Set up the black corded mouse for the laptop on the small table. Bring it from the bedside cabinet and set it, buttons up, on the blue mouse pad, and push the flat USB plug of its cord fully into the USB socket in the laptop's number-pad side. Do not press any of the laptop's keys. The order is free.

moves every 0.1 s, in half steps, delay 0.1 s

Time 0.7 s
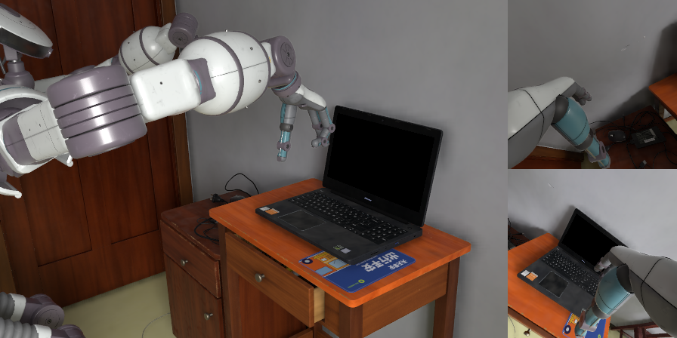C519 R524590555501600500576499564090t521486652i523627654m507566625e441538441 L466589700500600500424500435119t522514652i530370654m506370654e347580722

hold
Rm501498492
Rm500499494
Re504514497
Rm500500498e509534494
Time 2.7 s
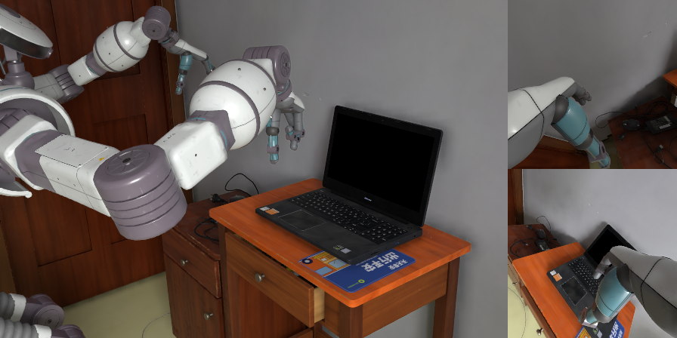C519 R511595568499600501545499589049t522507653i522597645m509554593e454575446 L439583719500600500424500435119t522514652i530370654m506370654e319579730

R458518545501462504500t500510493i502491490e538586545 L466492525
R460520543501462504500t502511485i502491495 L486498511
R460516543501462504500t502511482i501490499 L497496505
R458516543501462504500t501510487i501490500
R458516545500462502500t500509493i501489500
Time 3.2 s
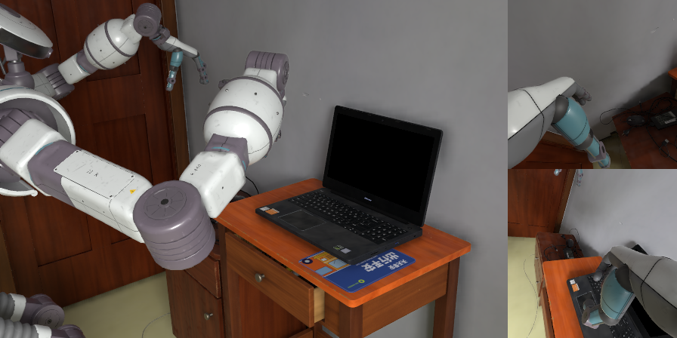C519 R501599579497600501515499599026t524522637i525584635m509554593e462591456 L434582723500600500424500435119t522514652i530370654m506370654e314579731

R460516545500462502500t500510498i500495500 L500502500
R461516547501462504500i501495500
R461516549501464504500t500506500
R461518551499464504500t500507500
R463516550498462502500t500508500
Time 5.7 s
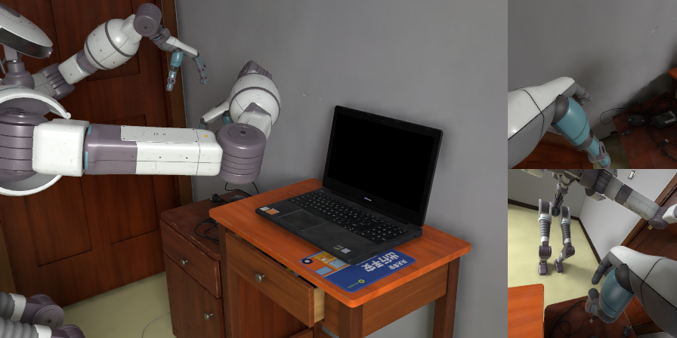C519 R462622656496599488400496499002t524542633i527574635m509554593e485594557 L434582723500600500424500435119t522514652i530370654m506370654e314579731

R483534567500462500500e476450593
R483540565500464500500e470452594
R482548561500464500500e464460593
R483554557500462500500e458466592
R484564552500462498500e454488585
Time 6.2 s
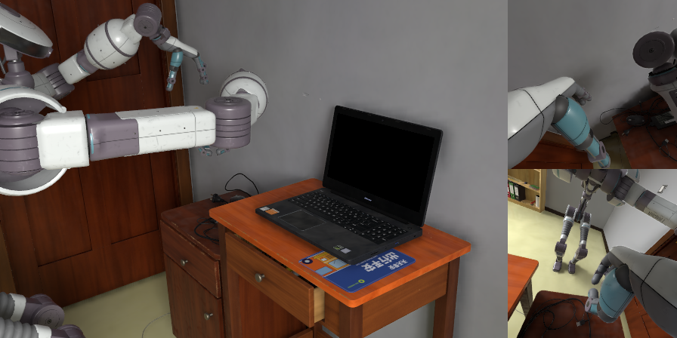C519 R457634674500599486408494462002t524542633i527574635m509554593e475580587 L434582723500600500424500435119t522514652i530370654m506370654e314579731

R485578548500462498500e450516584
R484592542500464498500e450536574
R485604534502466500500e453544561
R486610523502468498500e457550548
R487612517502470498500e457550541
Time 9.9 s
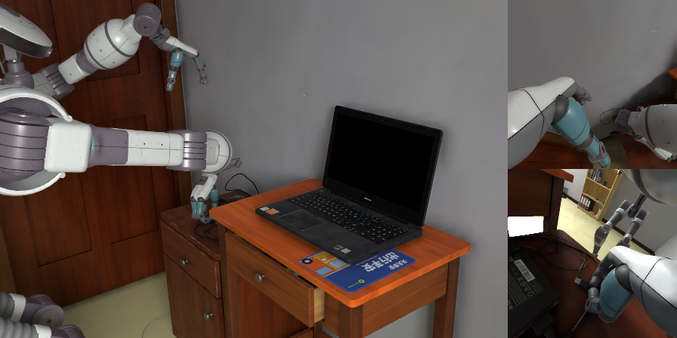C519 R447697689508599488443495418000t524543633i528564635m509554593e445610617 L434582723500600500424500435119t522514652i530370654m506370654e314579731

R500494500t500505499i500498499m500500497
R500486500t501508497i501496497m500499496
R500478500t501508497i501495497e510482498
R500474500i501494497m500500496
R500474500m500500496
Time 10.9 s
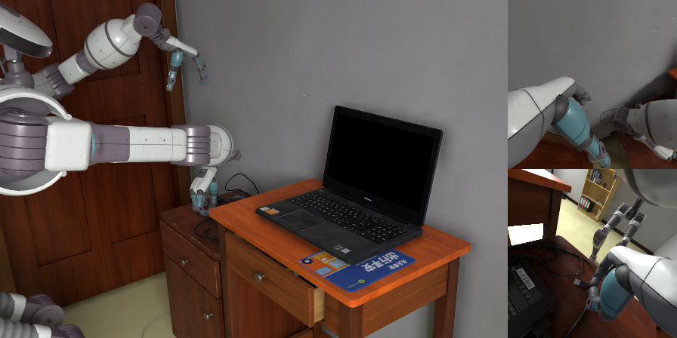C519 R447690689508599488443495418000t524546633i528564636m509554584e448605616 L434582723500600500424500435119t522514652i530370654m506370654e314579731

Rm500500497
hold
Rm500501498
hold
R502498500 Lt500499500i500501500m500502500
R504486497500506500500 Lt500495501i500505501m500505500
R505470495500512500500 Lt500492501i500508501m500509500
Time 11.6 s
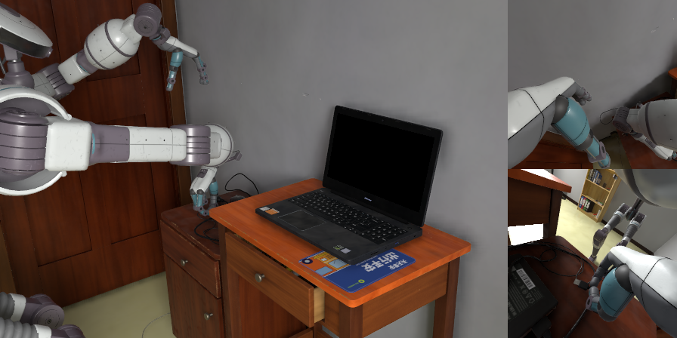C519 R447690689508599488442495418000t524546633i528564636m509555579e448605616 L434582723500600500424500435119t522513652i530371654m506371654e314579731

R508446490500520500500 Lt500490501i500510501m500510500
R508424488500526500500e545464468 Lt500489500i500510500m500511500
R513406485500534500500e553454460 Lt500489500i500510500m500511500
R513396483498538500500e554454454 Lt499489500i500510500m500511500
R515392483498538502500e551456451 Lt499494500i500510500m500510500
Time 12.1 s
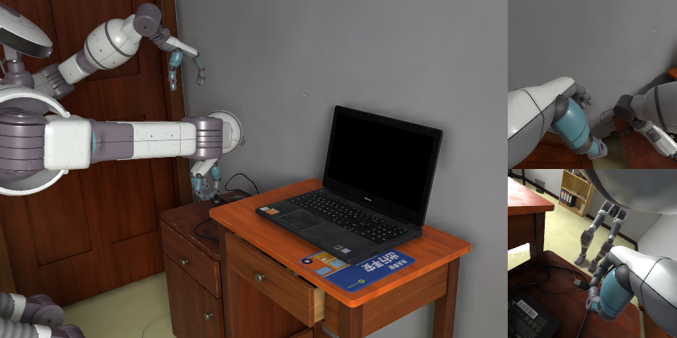C519 R450669685506599486423496436000t524546633i528564636m509555579e460596606 L434582723500600500424500435087t522496653i530388655m506388654e314579731

R515392483498538502500e547458450 Lt500494500i500504500m500505500
R516396480500540502500e548460443 Lt500496500i500504500m500504500
R518404476500540502500e547462439 Lt501491500i500504500
R524416468498540502500e546466433 Lt500499500i500501500m500501500
R529424463498538502500e543470430 Lt500496500i500502500m500502500
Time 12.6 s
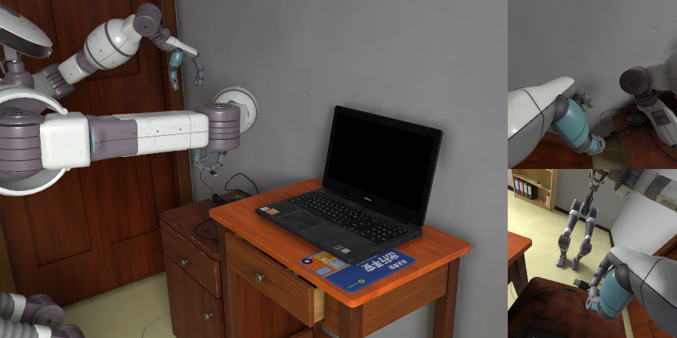C519 R454644679501599485406496466000t524546633i528564636m509555579e473585591 L434582723500600500424500435070t522487653i530396655m506395654e314579731

R533438454498538502500e543478420 Lt500502500i500499500m500501500
R536448448500540502500e544482407 Lm499500500
R541462441500540502500e543486399 Lt500502500m500499500
R546470435500538502500e538492396
R551482428500538502500e533498393
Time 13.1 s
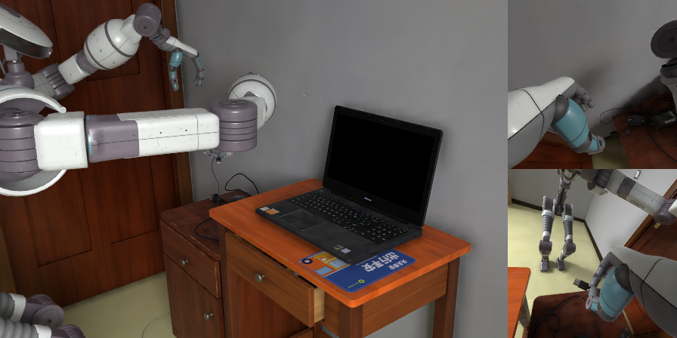C519 R462632667496599486400495497000t524546633i528564636m509555579e482581572 L434582723500600500424500435072t522488653i530396655m506395654e314579731

R555492421500538502500e529500382
R558500417500538502500e522500381
R560502414498538500500e516500378
R558502417498538500500e508504382
R558504415500538502500e504500383 L502502498
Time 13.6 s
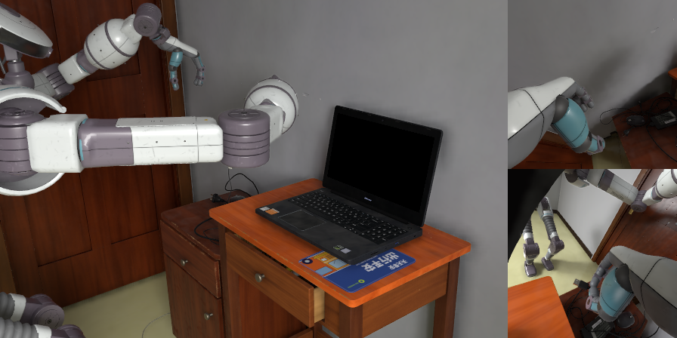C519 R477630646491599488405495532000t524546633i528564636m509555579e489580542 L434582723500600500424500435072t521488653i530396655m506395654e314579731

R560504414500538502500 L510502488
R560504414500538500500 L521510475498502498500
R558504415500538500500e486500391 L536514456495504497500
R558504415500538500500e482494393 L549524441493506497500
R560504414500538500500e479492400 L558526425493508495500
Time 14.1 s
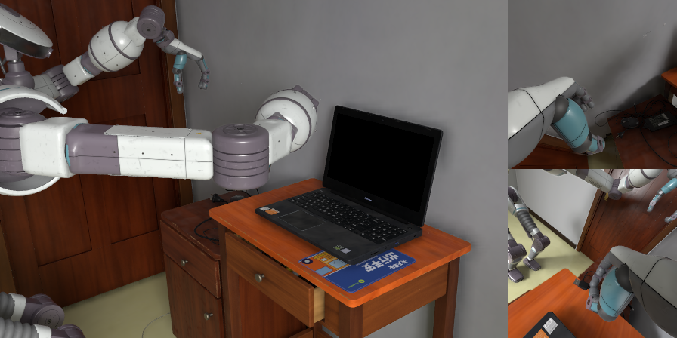C519 R494631622487599493424495565000t524546633i528564636m509555579e487580506 L442585714502600497422499437072t521488653i530396655m506395654e321580730

R560506414498538500500e474498401 L565534417491508496500
R560502416500538500500e470494406 L569532416491508494500
R560504416500538500500 L569530416491508494500
R561504418500538500500 L568530414491508494500
R563504420500538500500 L568530413491508494500
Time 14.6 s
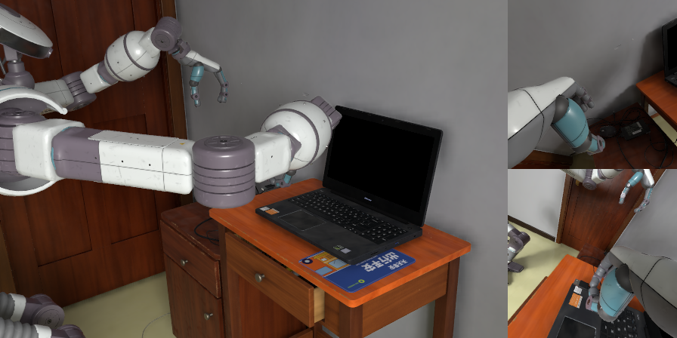C519 R508632602485599497448494585000t524546633i528564636m509555579e481579487 L458592694505599489418498443072t521488653i530396655m506395654e335586726

R563506420500538498500e467492431 L568532414491508494500e564524473
R563504422500538498500e467490437 L568532414491508494500e563520471
R564502424500538500500e468492443 L568532414491508494500e563524469
R566504423500538500500e469494449 L568532414491508494500e564528464
R568506423500538498500 L569532416493508493500e560528463
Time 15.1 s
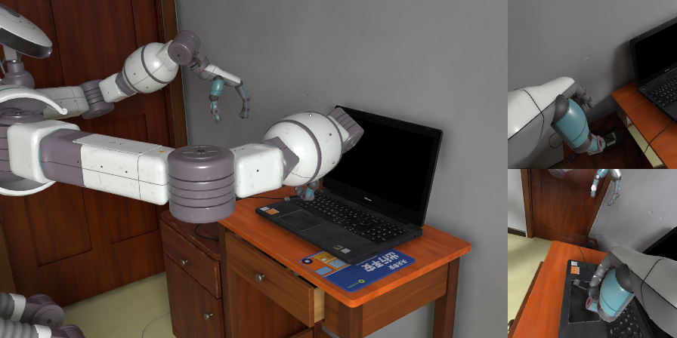C519 R525633581485599503481494598000t524546633i528564636m509555579e473578470 L476600671509598481414497449072t521488653i530396655m506395654e353592719

R568506425500538498500 L569534416493508493500e559528459
R566504425500538500500 L567540421491508494500e555532458
R568504425500538500500 L567544427491508494500e552536457
R569504427498538498500 L564550434491508494500e544538458
R568504425498538498500 L563556440490508492500e539540459
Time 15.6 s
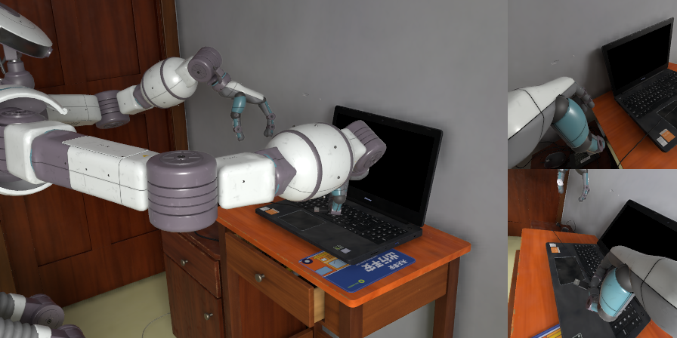C519 R544635562486599508515494599000t524546633i528564636m509555579e466576459 L494610650511596473410498456072t521488653i530396655m506395654e369599708

R567502427500538498500 L560560447490508492500e533542461
R566504425500538498500 L558564453493506493500e529544461
R567504427500538498500 L555566460493506493500e525542462
R569506427500538498500 L548564468493506495500e519538465
R571508428498538498500 L537552480495504495500e511530475
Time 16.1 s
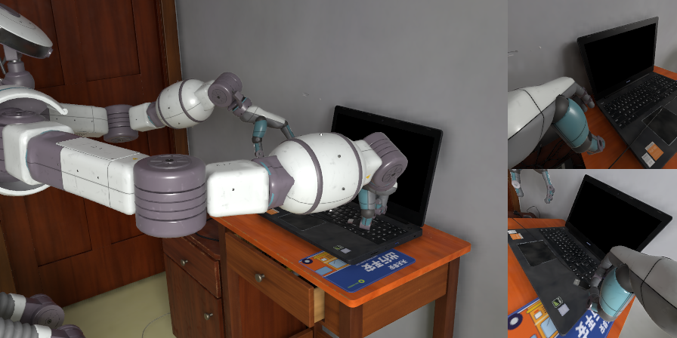C519 R562636543490599512548495588000t524546633i528564636m509555579e462576454 L510627637513593464407499462072t521488653i530396655m506395654e378609697

R574514432498538500500 L524536487497502495500
R579524445496534503500 L512518498
R579534459495530503500 L504506499
R576542482493526506500
R566544505493522507500
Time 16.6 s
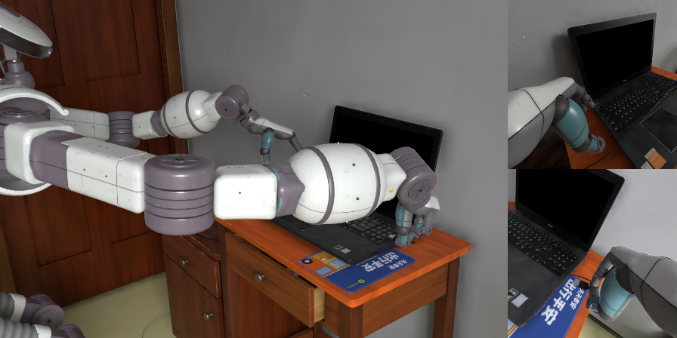C519 R582642527490599512573499569000t524546633i528564636m509555579e465577458 L514633634515592463407500464072t521488653i530396655m506395654e380614693

R547538531493518507500
R528530545493516506500
R512520549495512503500
R506514540496508501500
R502508522
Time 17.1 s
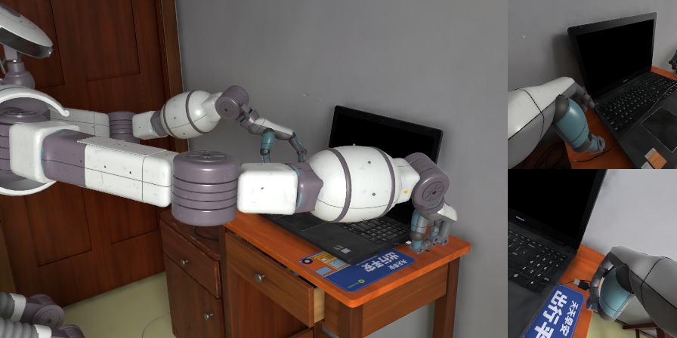C519 R591650536485598510582506557000t524546633i528564636m509555579e474580472 L514633634515591463407500464072t521488653i530396655m506395654e380614693

Rt500506497i501493495m500501499
hold
hold
R498500502
R500500502
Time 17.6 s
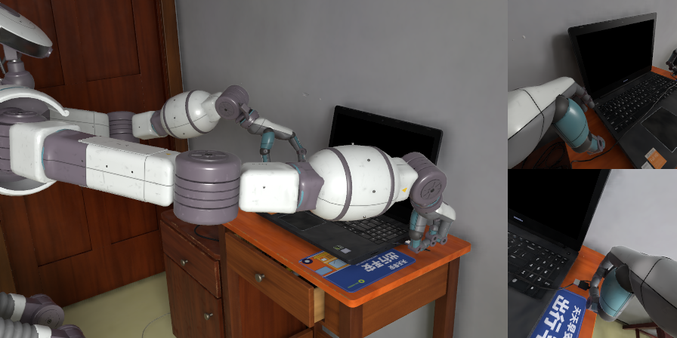C519 R591650537486599510582506557000t524546633i528564635m509556578e474581473 L514633634515591463407500464072t521488653i530396655m506395654e380614693

hold
hold
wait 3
R493508504498500502500e500492500
R485516507497500505500
R484516510496500503500
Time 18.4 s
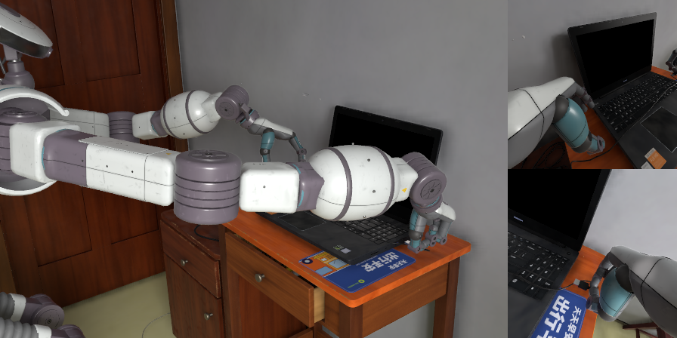C519 R590651538485598509582508557000t524546633i528564635m509556578e474580473 L514633634515592463407500464072t521488653i530396655m506395654e380614693

R486512509
R491504506
hold
R500500502
hold
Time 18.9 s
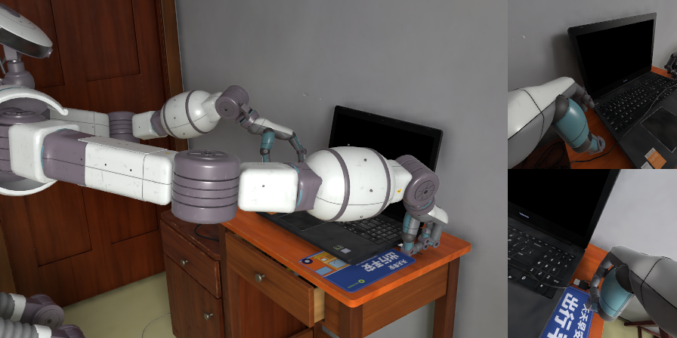C519 R587653539484598508582509556000t524546633i528564635m509556578e474580472 L514633634515591463407500464072t521488653i530396655m506395654e380614693

hold
hold
R507490496
R517480494498500502500
R525464501
R528458508
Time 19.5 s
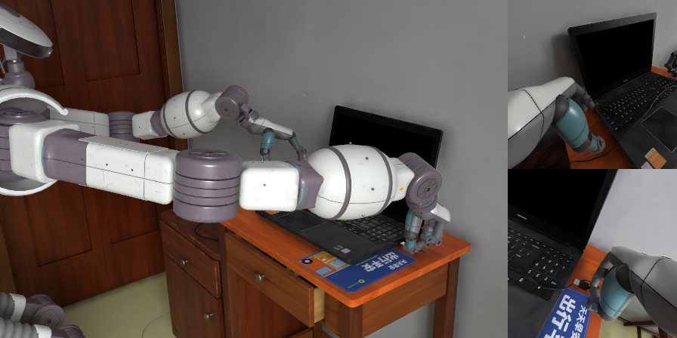C519 R589651539483598508582510556000t524546633i528564635m509556578e475580474 L514633634515592463407501464072t521488653i530396655m506395654e380614693

R534466517
R535486523
R522518520
R504538507
R481536488500500498500
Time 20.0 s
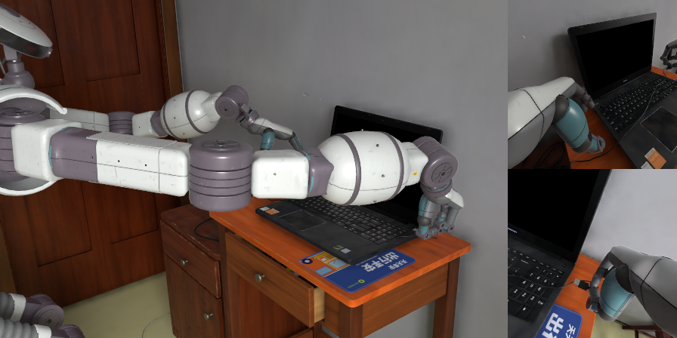C519 R596646543482598507582510556000t524546633i528564635m509556578e480580484 L514633634515591463407500464072t521488653i530396655m506395654e380614693

R465520481e477494450 L500498498
R461512477
R466510485
R478510494
R486508503 L500502500
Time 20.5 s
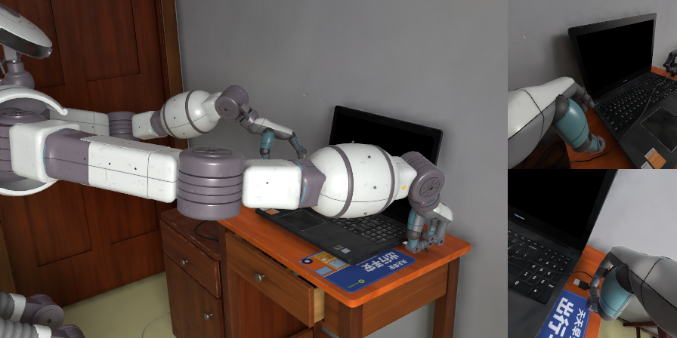C519 R589652539484598507582510556000t524546633i528564635m509556578e475580474 L514633634515591463407501464072t521488653i530396655m506395654e380614693

L500500502
R496500501
hold
R500500500 L500500498
hold
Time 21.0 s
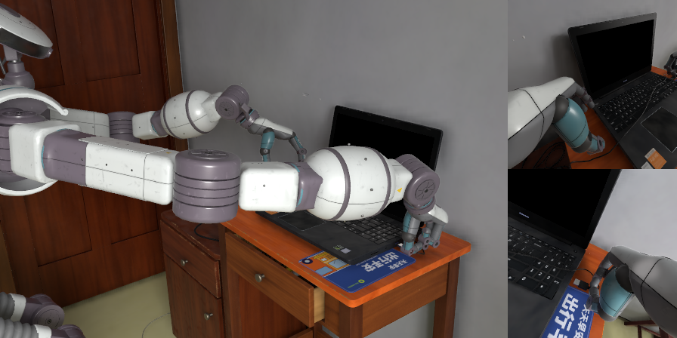C519 R587653540483598507582510556000t524546633i528564635m509556578e474580473 L514633634515591463407500464072t521488653i530396655m506395654e380614693

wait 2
L502506502502498502500
R500500502 L506512501505494505500
L513520501512490508500
R498500502 L518526500516486509500
L520536500521482512500
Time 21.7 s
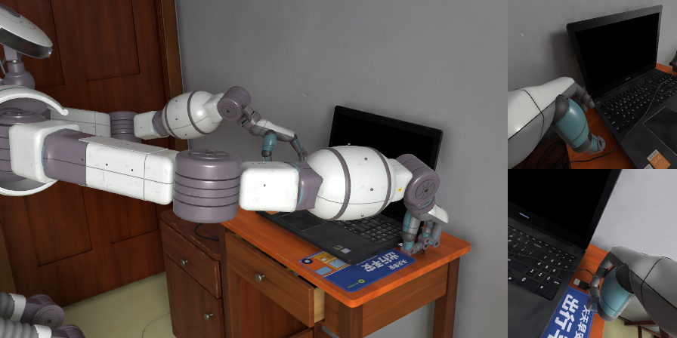C519 R587653540483598507582510556000t524546633i528564635m509556578e474580473 L515635635514593467408499460072t521488653i530396655m506395654e383613691

L520540498523480514500
R498500502 L520544496526478515500e546474456
L517544492525478513500e546474454
R498500502 L513540491525480511500e542478455
L508536490521484512500e537474460
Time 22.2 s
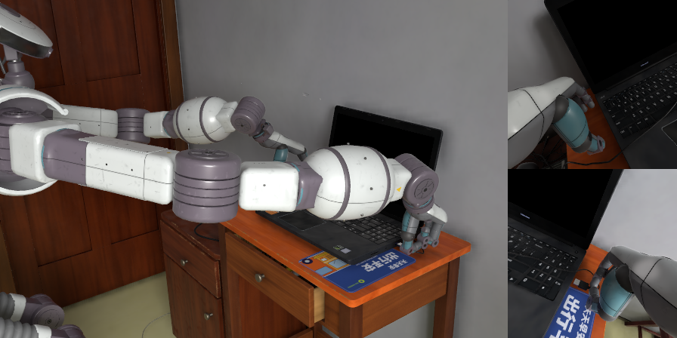C519 R587653541483598507582510556000t524546633i528564635m509556578e474580472 L520646635506599487417498444072t521488653i530396655m506395654e393608681

R498500502 L507526493516488509500e529468472
L503516495511492506500e521472481
L500508498e511486492
hold
hold
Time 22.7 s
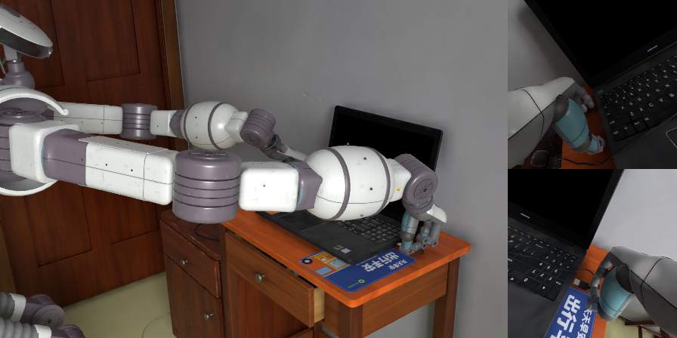C519 R587653541483598507582510556000t524546633i528564635m509556578e474580472 L521652634500600500423500436072t521488653i530396655m506395654e400602674

hold
L500500500
hold
L500500500
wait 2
R498500502
hold
R498498502
hold
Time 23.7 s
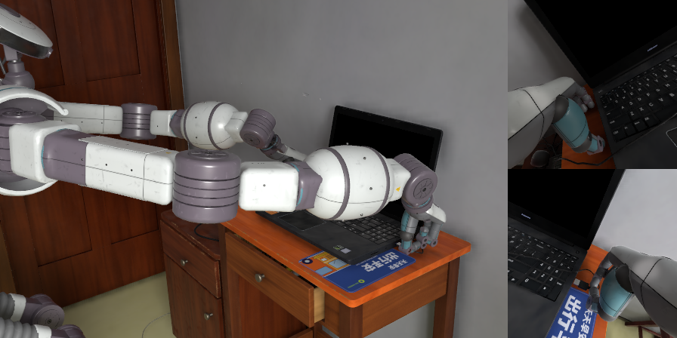C519 R586653541483598507582510556000t524546633i528564635m509556578e474580472 L521652634500600500423500436072t521488653i530396655m506395654e400602674

R498500500
hold
hold
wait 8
R498500502
hold
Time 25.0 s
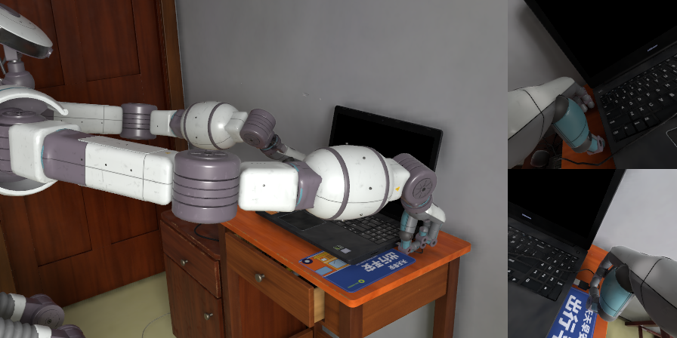C519 R586653541483598507582510556000t524546633i528564635m509556578e474580472 L521652634500600500423500436072t521488653i530396655m506395654e400602674

R498500502
hold
L500500500
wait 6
R500500500
R504500497
R503500495
hold
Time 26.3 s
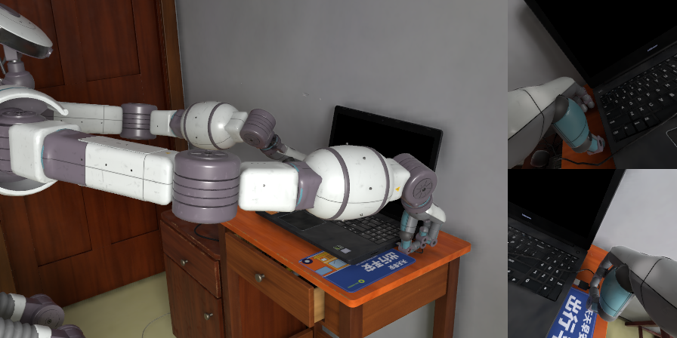C519 R586653541483598507582510556000t524546633i528564635m509556578e474580472 L521652634500600500423500436072t521488653i530396655m506395654e400602674

hold
R498500502
hold
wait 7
R498500502
hold
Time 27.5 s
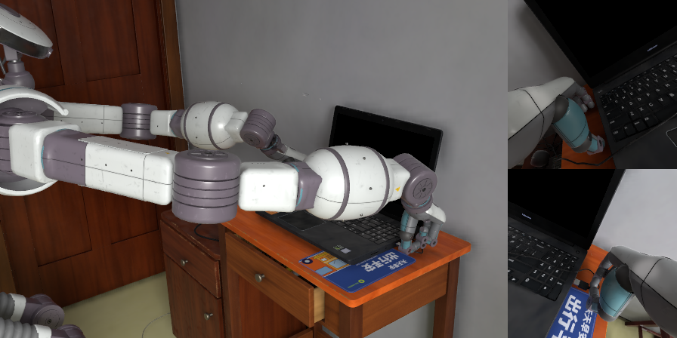C519 R586653541483598507582510556000t524546633i528564635m509556578e474580472 L521652634500600500423500436072t521488653i530396655m506395654e400602674

hold
R498500502
hold
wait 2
R498500502
hold
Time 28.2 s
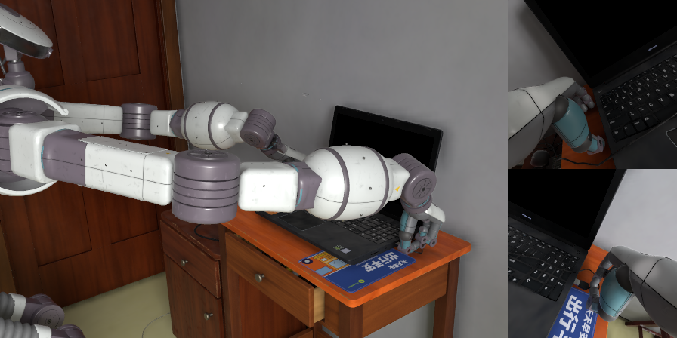C519 R586653541483598507582510556000t524546633i528564635m509556578e474580472 L521652634500600500423500436072t521488653i530396655m506395654e400602674

hold
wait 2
R500500500
R502500498
R503500495
hold
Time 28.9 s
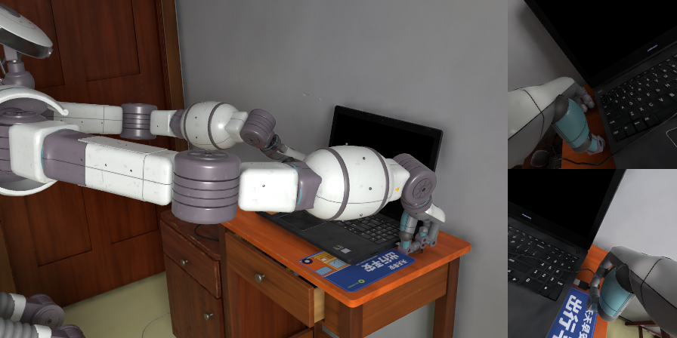C519 R586653541483598507582510556000t524546633i528564635m509556578e474580472 L521652634500600500423500436072t521488653i530396655m506395654e400602674

hold
R498500502
hold
hold
hold
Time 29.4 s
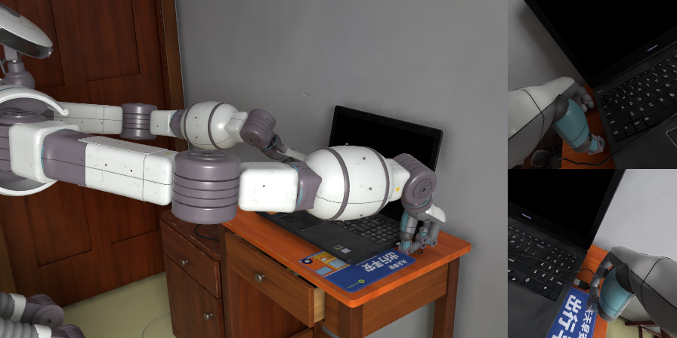C519 R586653541483598507582510556000t524546633i528564635m509556578e474580472 L521652634500600500423500436072t521488653i530396655m506395654e400602674

hold
hold
hold
hold
hold
R498500502
hold
R498500502
hold
R498500502
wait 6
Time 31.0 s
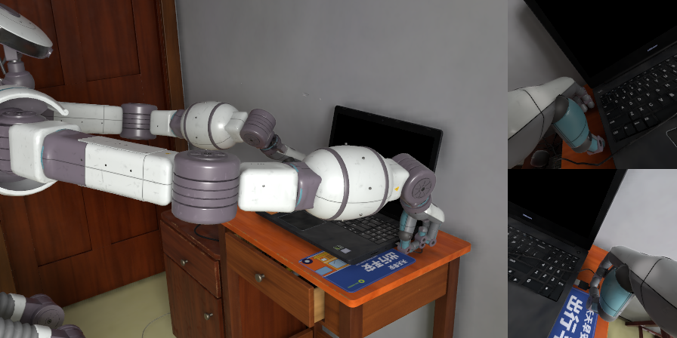C519 R586653542483598507582510556000t524546633i528564635m509556578e474580472 L521652634500600500423500436072t521488653i530396655m506395654e400602674

hold
R496500503 L502500498e502490500
R495500505 L501500494e504482501
R495502507 L501498494e504478501
R494502509 L501498494e504482501
R494500509 L501498496e504488499
R494500509 Le502496500
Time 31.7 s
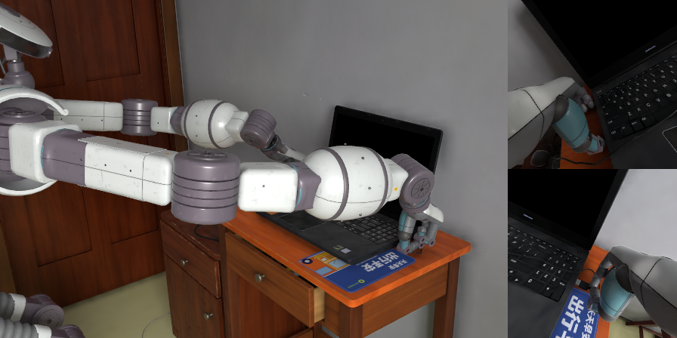C519 R585654542483598507582510556000t523546633i528564635m509556578e474580471 L522652632500600500423500436072t521488653i530396655m506395654e401598674

R492500512 L500498498
R491500514
R491500514
R491502516 L500500500
R491502516
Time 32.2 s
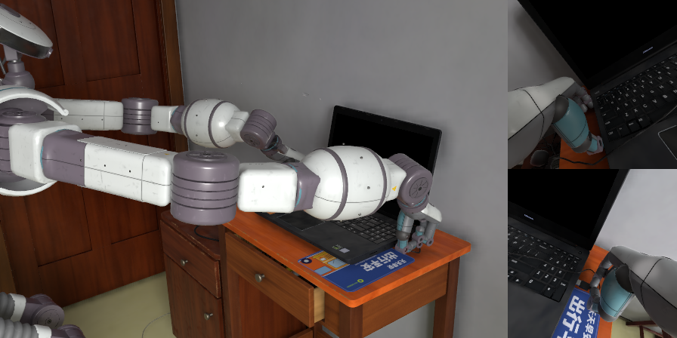C519 R584654543483598507582510556000t522546633i528564635m509556578e473580471 L521652632500600500423500436073t521489653i529396655m506395654e401598674

R491502516
R491500514
Li502499499
Lt502500500
Lt503500500i502499500
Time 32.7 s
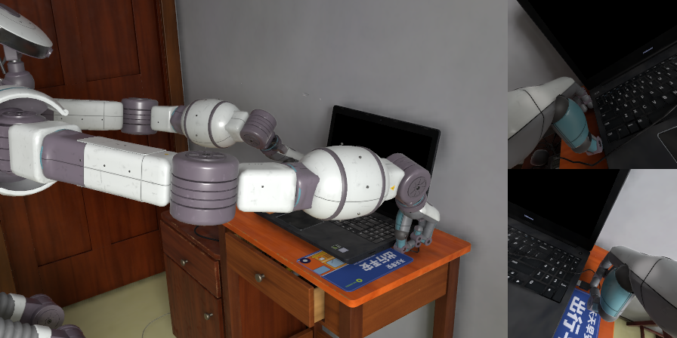C519 R584653544483598507582510556000t522546633i528564635m509556578e473580471 L521652632500600500423500436073t520489653i529396655m506395654e401598675

hold
R494502511t503506498
Li502498500
Lt504500501
Li503498500
R493502514 L503500495
R491502516 L505500493t504499500
R491502516 Lt504499500
R490504518i502493496
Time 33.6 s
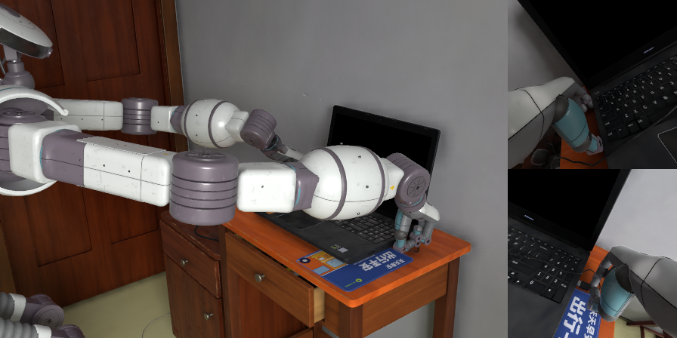C519 R584653544483598507582510556000t522546633i528564635m509556578e473580471 L521652633500600500424500435073t520489653i530396654m506395654e401598674

R488504521 L504500491i502497500
R488504521 Lt505499500
hold
Li503497500
hold
Lt506500500
Li503497501
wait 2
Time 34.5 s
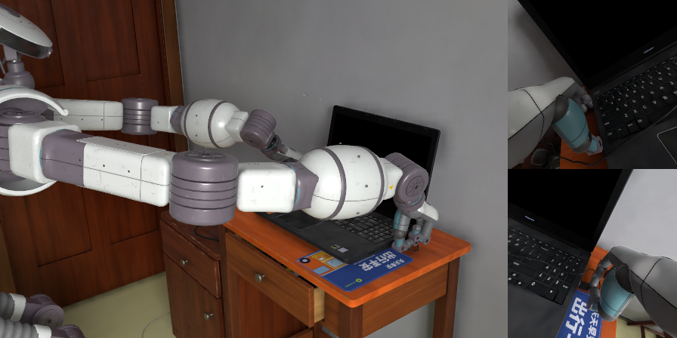C519 R583653545483598508583510556000t523546633i529565636m509556578e473580471 L521652632500600500424500436073t520488653i529395655m506395654e401598674

R489504517 Lt507500500
R489504515 L505500493
R492504510 L504500497
R497502507 L500500500i504498499
R500502502 L500502500
R502500498 Lt505500501i502498499
R501500496 L504500497
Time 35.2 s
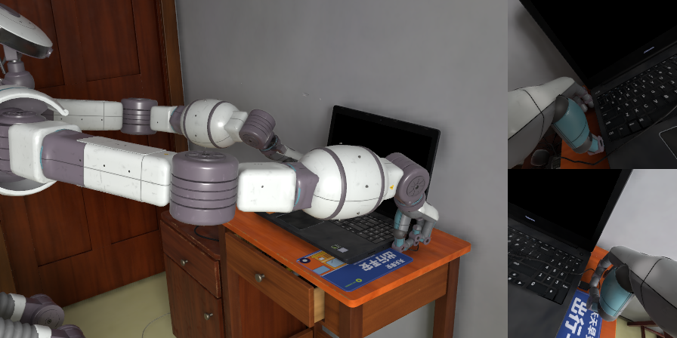C519 R583653545483598508582510556000t524546634i529565636m509556578e473580471 L521652633500600500423500436073t523489653i532396655m506395654e400598675

Lt503500501i500498500
Lt502500500
Li499499500
Lt501500500
Rt501505497i500495497 Li498500500
Rt500503498i499497498m500500501 Lt500501500
Rm500500503 Li499501500
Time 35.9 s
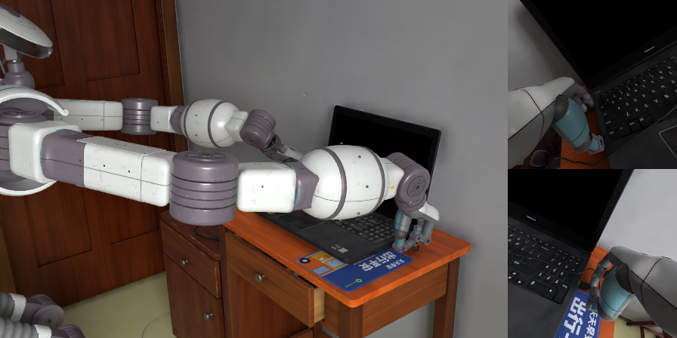C519 R583653544483598507582510556000t524546634i529564636m509556578e473580471 L521652633500600500423500436073t523488654i531394654m506395654e401598675

Lt500501500
Rm500499503
Lt500501500i500501500
R498500500
hold
